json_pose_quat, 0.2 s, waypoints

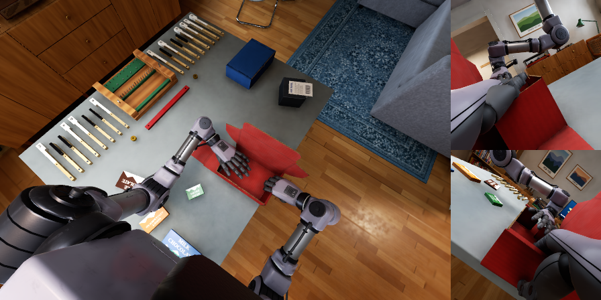R 359 -102 784, 2 25 -97, 6 97 25, 13, tips 14 40 122, 22 67 124, 5 68 124, -13 69 121, -33 71 109. L 348 103 768, -25 -47 -85, 7 86 -50, 29, tips 56 -104 74, 30 -143 97, 5 -153 102, -20 -145 97, -44 -122 82. Base. Camera 204 28 1523, 26 17 -95, 55 -84 0
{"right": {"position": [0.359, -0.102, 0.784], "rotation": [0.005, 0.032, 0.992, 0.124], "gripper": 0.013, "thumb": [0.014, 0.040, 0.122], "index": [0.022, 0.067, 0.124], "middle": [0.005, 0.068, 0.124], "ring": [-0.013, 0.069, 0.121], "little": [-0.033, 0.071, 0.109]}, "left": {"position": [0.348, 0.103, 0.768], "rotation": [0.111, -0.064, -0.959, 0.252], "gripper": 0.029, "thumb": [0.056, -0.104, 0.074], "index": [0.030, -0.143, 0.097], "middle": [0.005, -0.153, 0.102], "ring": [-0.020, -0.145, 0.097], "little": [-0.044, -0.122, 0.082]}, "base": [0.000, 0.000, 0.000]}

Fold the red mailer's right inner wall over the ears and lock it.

{"right": {"position": [0.356, -0.101, 0.784], "rotation": [0.109, 0.036, 0.972, 0.204], "gripper": 0.000, "thumb": [0.018, 0.064, 0.109], "index": [0.021, 0.054, 0.121], "middle": [0.005, 0.061, 0.122], "ring": [-0.013, 0.065, 0.120], "little": [-0.033, 0.069, 0.109]}, "left": {"position": [0.345, 0.103, 0.763], "rotation": [0.116, -0.063, -0.958, 0.255], "gripper": 0.030, "index": [0.030, -0.144, 0.097], "little": [-0.044, -0.123, 0.081]}}
